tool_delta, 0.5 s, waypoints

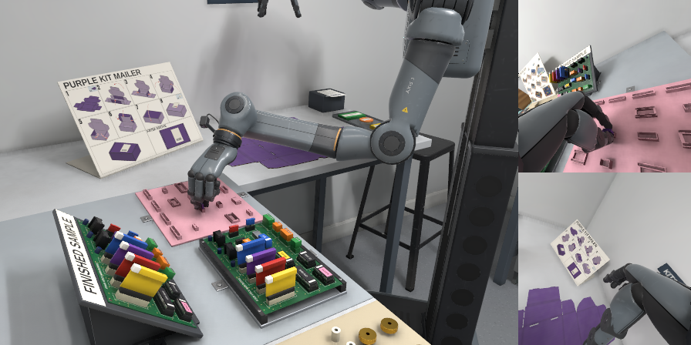R 64 103 1462, 0 100 0, -96 0 28, 96, tips 17 -13 122, 29 106 123, 6 107 125, -18 107 121. L -126 463 877, -9 100 -4, 46 8 89, 0, tips 17 -37 124, 24 -56 125, 6 -44 75, -13 -41 66. Base. Camera 1342, 0 41 91, 100 0 0

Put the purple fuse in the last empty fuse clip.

R500500500 L479481465499502525500t501492498i499509498m500500497r500500497 B500500500
